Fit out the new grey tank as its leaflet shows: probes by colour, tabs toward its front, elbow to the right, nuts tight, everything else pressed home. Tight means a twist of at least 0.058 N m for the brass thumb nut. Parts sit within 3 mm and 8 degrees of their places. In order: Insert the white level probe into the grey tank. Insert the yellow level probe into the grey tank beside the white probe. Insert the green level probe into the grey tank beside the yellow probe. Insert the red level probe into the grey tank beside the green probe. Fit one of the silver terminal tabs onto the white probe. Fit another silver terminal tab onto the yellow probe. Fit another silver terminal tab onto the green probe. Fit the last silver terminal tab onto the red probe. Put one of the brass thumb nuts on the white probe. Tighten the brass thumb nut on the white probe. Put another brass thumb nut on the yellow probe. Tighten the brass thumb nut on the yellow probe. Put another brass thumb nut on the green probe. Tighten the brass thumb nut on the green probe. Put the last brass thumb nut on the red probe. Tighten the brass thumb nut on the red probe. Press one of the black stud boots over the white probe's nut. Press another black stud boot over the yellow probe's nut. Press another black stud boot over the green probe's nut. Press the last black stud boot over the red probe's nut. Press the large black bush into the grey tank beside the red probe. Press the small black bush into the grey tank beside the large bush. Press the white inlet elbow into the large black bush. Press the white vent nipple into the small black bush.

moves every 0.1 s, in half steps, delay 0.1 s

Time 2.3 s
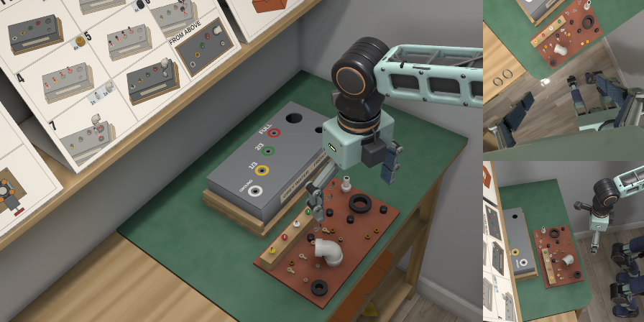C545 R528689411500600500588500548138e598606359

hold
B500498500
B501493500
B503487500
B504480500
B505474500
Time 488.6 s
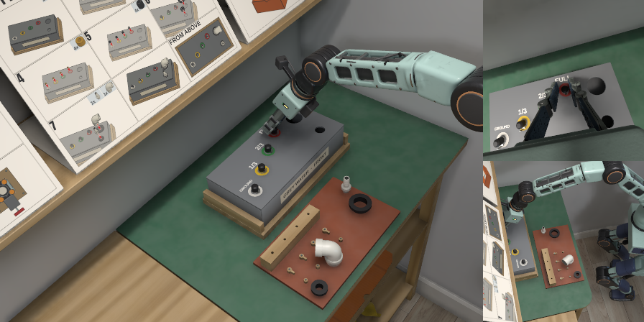C545 R495735513460585534565501576026e584654429

R548484454
R565492436
R573498426
R580500421
R582500421
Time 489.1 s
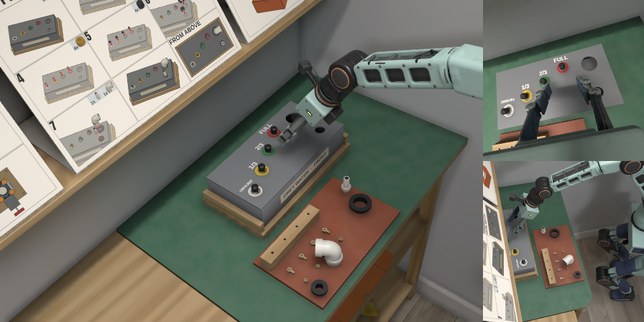C545 R509731500459585534565501576063e596640418

R580500421
R582504421
R580514421
R577526425
R565548436
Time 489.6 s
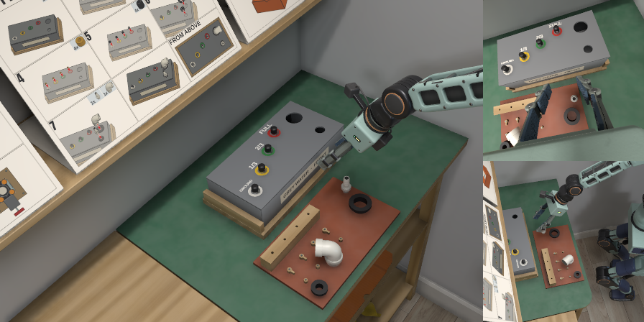C545 R531732478459584535565500576063e613629399

R553570450
R533578469
R515568485
R507550495
R502526499
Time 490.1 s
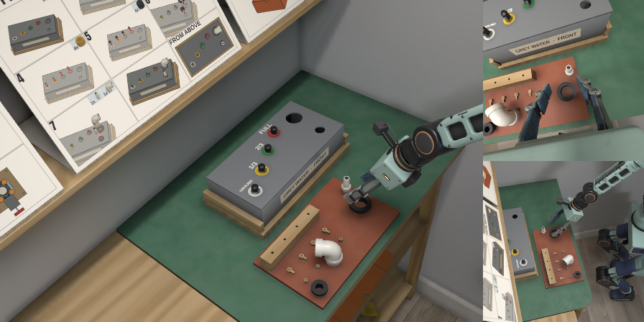C545 R543749466459585534565501576063e616628397

R500510500
hold
hold
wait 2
R500502500
R500504500
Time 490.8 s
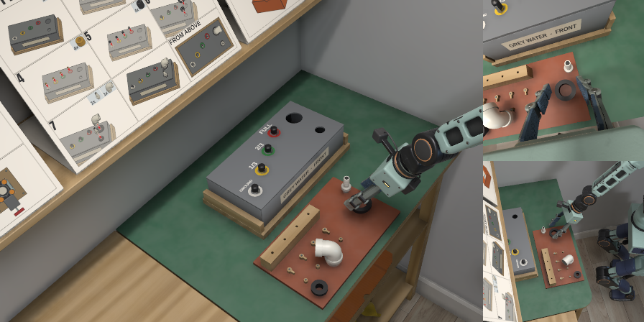C545 R543752466459585534565501576063e614629400

R500508500
R499510498
R499512498
R500512500
R501510502
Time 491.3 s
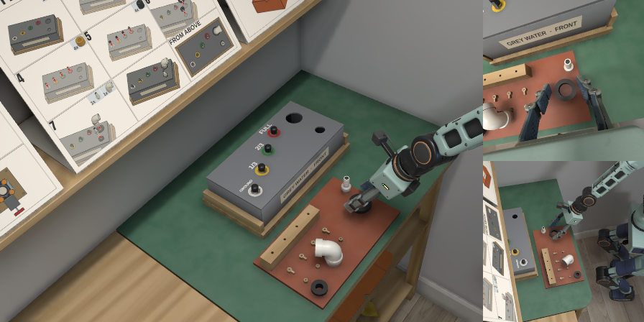C545 R543754466459585534565501576063e614630402

R500506500
hold
hold
R500500500500500500460
R500500500500500500460
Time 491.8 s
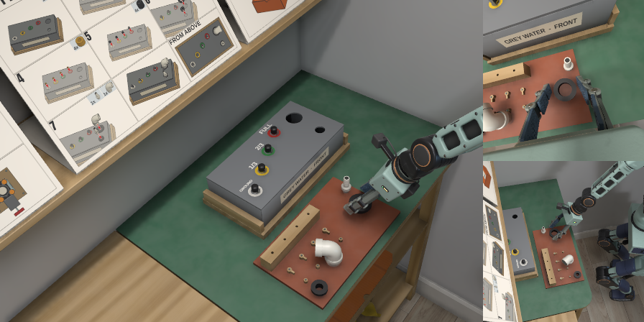C545 R543756466459585534565501576063e613630403

R500500500500500500460
R500500500500500500460
R500500500500500500490
R500500500500500500490
R500500500500500500490
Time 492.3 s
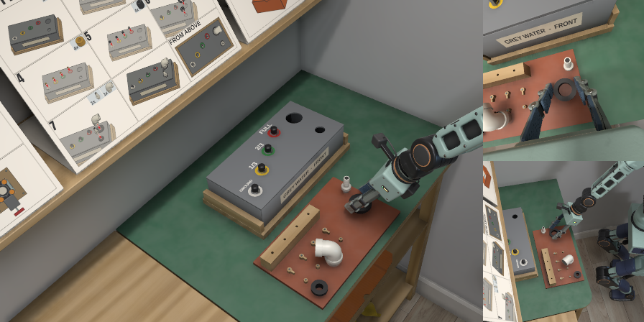C545 R543756466459585534565501576052e613630403

hold
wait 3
R500488500
R499470503
R493438514
R482414529
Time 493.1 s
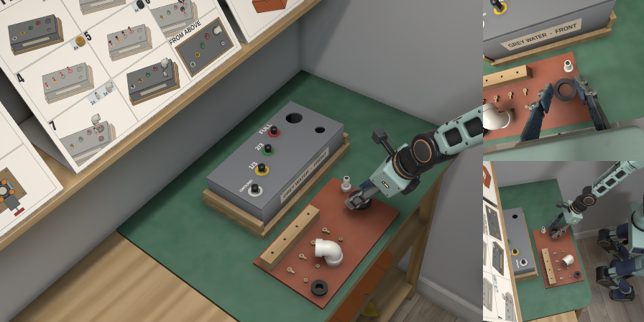C545 R542751466459585534564501576052e614629400

R466408559
R453420585
R442450600
R439476608
R437494609
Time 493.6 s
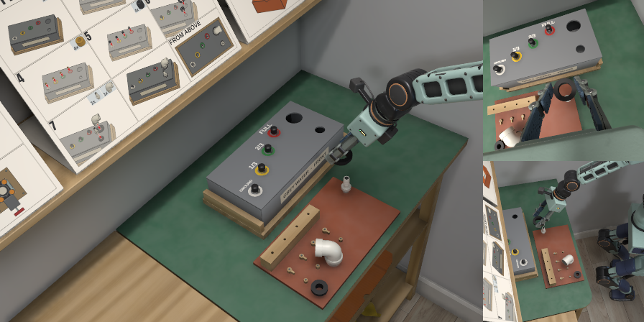C545 R531732487460586533565501576052e612630402

R437498609
R437502609
R439502608
R444502599
R452500583
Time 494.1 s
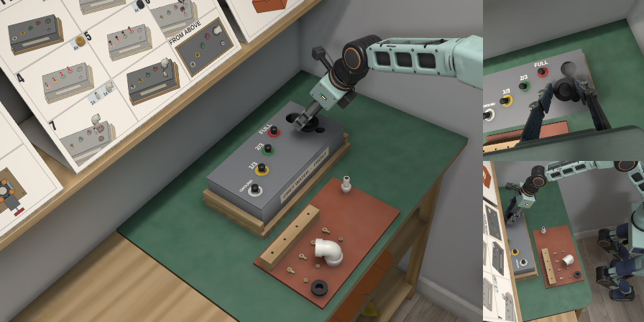C545 R515731516460586533565501576052e597644425

R467500555
R480502530
R492506512
R499512503
R500510500
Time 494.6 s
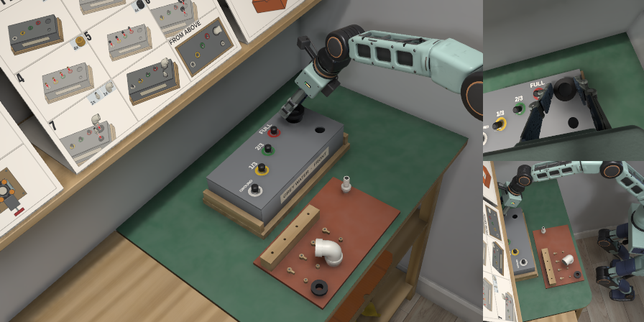C545 R509732527460585534565501576052e590655435

hold
hold
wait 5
R502502499
R502506499
R500510500
